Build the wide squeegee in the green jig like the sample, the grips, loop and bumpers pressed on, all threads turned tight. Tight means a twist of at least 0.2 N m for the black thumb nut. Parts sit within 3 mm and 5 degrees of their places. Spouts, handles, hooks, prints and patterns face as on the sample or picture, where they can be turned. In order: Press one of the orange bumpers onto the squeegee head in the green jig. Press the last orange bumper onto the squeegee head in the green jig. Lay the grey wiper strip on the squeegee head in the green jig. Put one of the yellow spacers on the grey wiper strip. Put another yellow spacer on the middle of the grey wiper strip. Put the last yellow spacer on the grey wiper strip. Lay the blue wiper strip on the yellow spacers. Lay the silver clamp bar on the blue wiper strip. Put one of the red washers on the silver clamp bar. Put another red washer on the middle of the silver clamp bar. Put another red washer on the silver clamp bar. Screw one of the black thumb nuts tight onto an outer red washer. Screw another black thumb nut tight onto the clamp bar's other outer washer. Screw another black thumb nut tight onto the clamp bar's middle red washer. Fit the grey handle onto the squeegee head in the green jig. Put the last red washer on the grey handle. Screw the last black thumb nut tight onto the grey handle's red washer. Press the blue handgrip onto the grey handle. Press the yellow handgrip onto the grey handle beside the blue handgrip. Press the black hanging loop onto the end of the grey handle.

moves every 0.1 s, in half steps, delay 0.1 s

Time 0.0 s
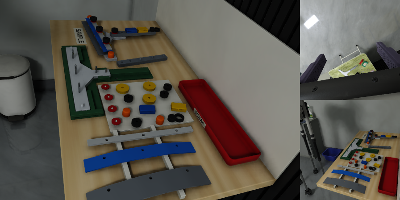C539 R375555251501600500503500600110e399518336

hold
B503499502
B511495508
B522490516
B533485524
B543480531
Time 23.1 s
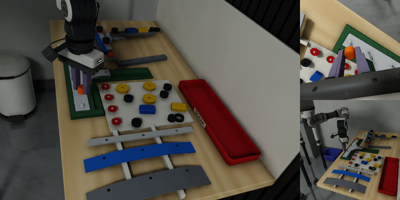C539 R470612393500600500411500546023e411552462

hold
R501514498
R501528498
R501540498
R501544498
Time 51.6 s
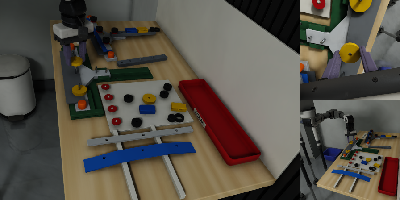C539 R456616433500600500427500431040e370559461

R500524500
R500522500
R500514500
hold
hold
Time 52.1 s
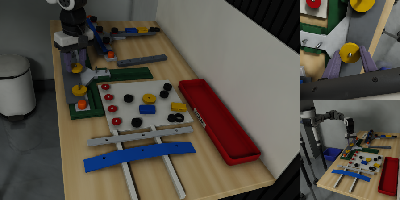C539 R456622433500600500427500431040e370562461

hold
R500508500
R500518500
R503520499e501518498
R501516498500500500512
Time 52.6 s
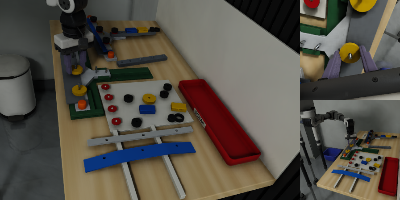C539 R456624433500600500427500431040e370563461

R500508500
hold
hold
hold
hold
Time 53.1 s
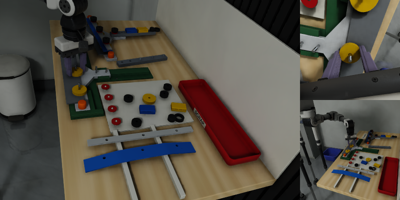C539 R456626433500600500427500431040e370565461

hold
hold
hold
hold
R500478500
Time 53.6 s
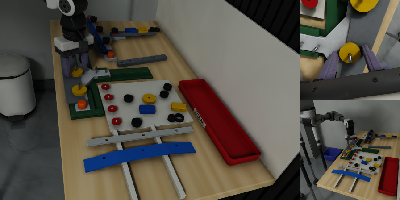C539 R456626433500600500427500431052e370565461

R505454498500502500500
R526438492500512500500
R553438485500524500504
R589464474500538500500
R614494466500548500500
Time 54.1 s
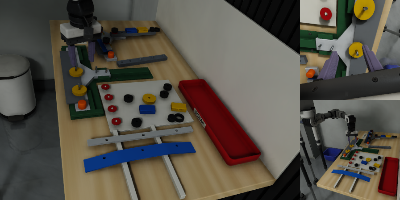C539 R465613430500600500419500441052e377559463

R625510462500552500500
R626512460501554498500e638506486
R627510461501556498500e632506476
R627512463501554498500e628504466
R619520464501548498500e612506461
